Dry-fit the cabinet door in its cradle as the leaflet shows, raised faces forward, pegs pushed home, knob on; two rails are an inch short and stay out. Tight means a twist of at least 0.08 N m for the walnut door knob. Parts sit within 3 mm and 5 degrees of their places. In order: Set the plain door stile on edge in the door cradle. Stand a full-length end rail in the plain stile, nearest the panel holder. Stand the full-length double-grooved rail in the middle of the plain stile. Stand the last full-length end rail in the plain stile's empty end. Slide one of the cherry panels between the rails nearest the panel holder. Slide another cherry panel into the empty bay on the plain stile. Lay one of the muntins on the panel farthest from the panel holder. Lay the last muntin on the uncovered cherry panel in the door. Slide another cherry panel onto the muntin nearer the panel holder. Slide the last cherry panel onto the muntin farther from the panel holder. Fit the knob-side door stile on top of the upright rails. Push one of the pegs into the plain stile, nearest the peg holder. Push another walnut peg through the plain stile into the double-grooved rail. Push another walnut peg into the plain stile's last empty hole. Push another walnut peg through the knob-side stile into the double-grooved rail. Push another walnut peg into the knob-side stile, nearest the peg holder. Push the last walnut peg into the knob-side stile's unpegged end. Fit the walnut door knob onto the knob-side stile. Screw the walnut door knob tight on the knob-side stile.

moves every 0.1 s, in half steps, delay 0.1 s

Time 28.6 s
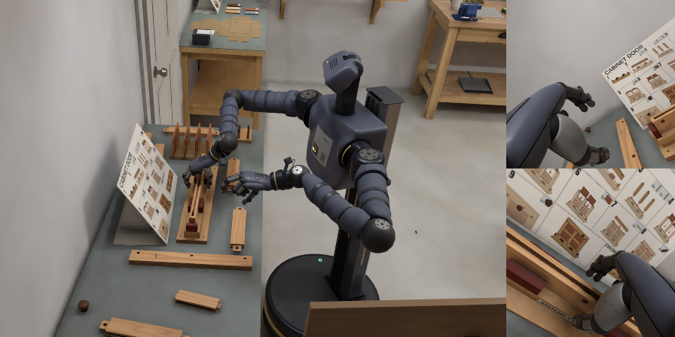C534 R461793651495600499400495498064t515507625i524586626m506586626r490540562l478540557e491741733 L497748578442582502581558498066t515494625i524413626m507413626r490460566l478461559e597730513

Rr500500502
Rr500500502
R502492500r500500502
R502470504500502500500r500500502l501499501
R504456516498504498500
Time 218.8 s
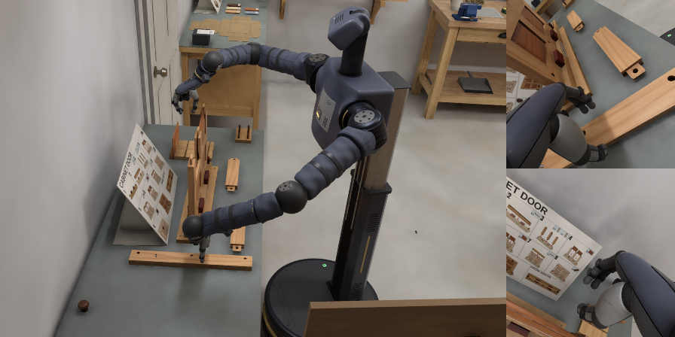C534 R444731685502600498400502504030t515524624i524569625m506569625r490540566l479539560e511697754 L472801566500600499497499400059t515490624i524417625m507416626r490460566l479461560e538718539

R451564559498510502500
R457556558498506502500
R468542550498502502500
R477530541
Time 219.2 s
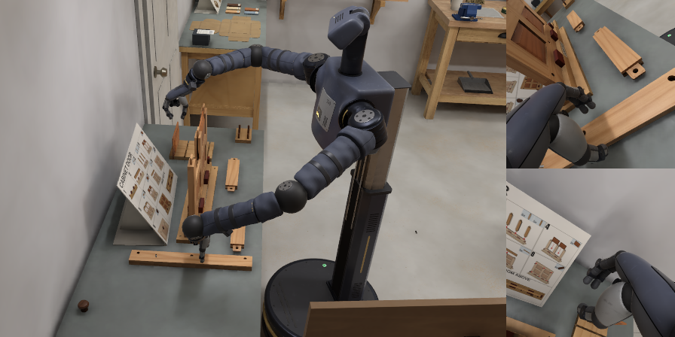C534 R434745698501600497400501510030t515524624i524569625m506569625r490540566l479539560e514701756 L472801566500600499497499400059t515490624i524417625m507416626r490460566l479461560e538718539

R481524539498498500500
R481526543500496500500
R479534557500494500500
R479546573500494498500
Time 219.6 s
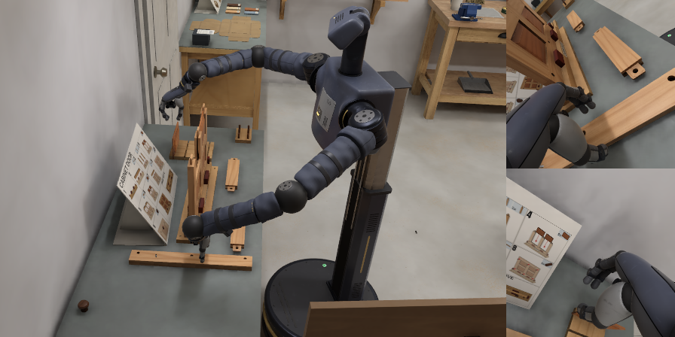C534 R429751707501600496400501507030t515524624i524569625m506569625r490540566l479539560e517702758 L472801566500600499497499400059t515490624i524417625m507416626r490460566l479461560e537718539

R482554583500494500500
R490560584502494502500
R498564581502496504500
R504566576502498504500e518502514
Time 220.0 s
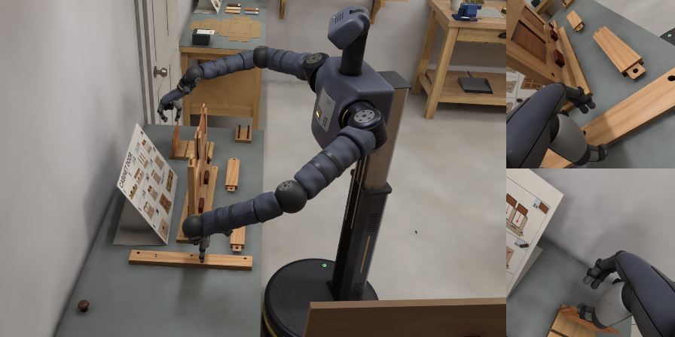C534 R425763725502600497400502503030t515524624i524569625m506569625r490540566l479539560e522704762 L472801566500600499497499400059t515490624i524417625m507416626r490460566l479461560e537718539

R507564568504500503500
R505556558505502505500
R506546544
R504530530
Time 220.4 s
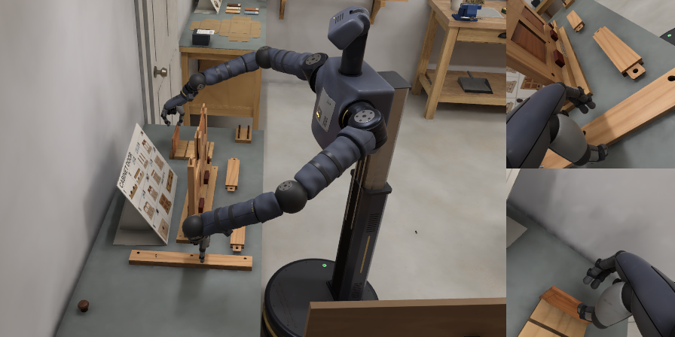C534 R426777740499600500400499503030t515524624i524569625m506569625r490540566l479539560e525706763 L472801566500600499497499400059t515490624i524417625m507416626r490460566l479461560e538718539

R502514516
R501504504
hold
hold
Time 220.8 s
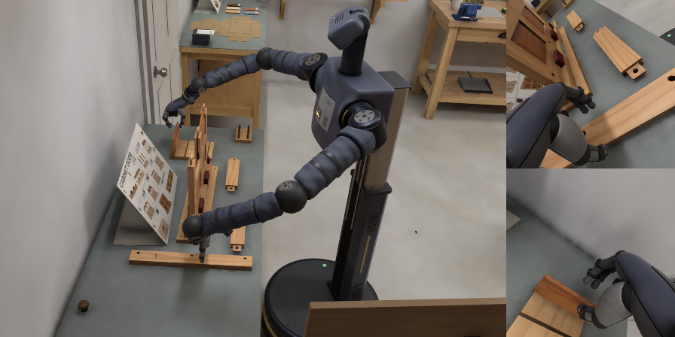C534 R427780743498600500400498503030t515524624i524569625m506569625r490540566l479539560e525706763 L472801566500600499497499400059t515490624i524417625m507416626r490460566l479461560e538718539

hold
hold
R502498498
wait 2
R500500500
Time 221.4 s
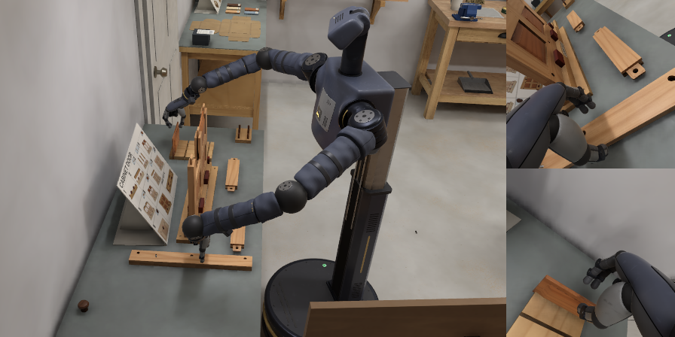C534 R427780742498600500400498503030t515524624i524569625m506569625r490540566l479539560e525706763 L472801566500600499497499400059t515490624i524417625m507416626r490460566l479461560e538718539

hold
R500504500
R498520500
R498536500
R498538500
R500530502502500502500
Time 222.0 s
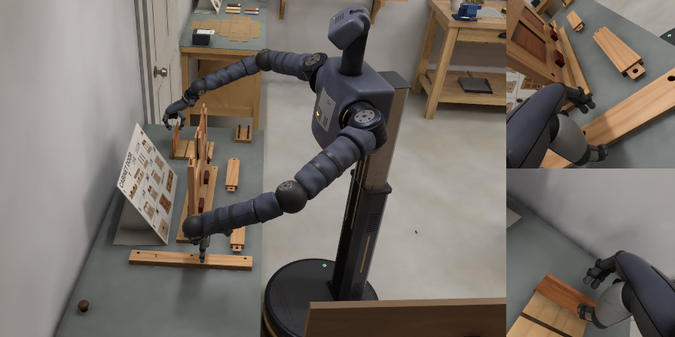C534 R426785742499600500400499503030t515524624i524569625m506569625r490540566l479539560e523709762 L472801566500600499497499400059t515490624i524417625m507416626r490460566l479461560e538718539

hold
R502504500500500500500
hold
hold
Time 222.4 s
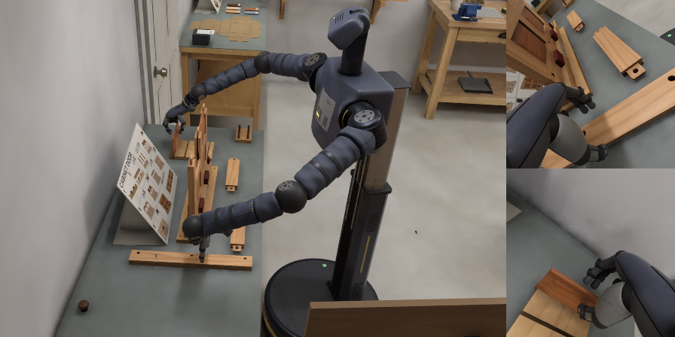C534 R426788743498600500400498503030t515524624i524569625m506569625r490540566l479539560e523710761 L472801566500600499497499400059t515490624i524417625m507416626r490460566l479461560e538718539

Rt500504500i500497500m500496500
Rt500505500i500496500
Rm500495500
Rt500504500i500496500m500495500
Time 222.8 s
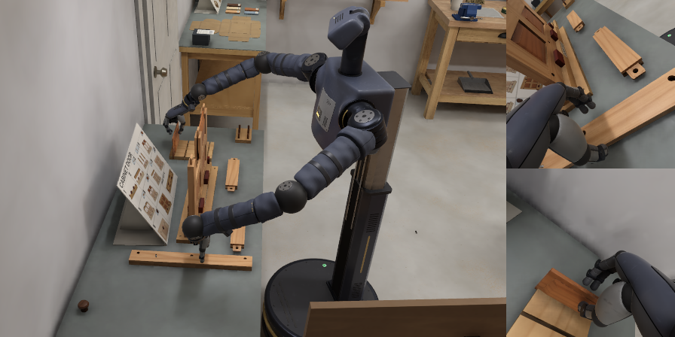C534 R426788743498600500400498503022t515528624i524565625m506565625r490540566l479539560e523710761 L472801566500600499497499400059t515490624i524417625m507416626r490460566l479461560e538718539

Rt500504500i500496500m500495500
Rt500504500i500496500m500495500
Rt500504500i500496500m500495500
Rt500504500i500496500m500495500
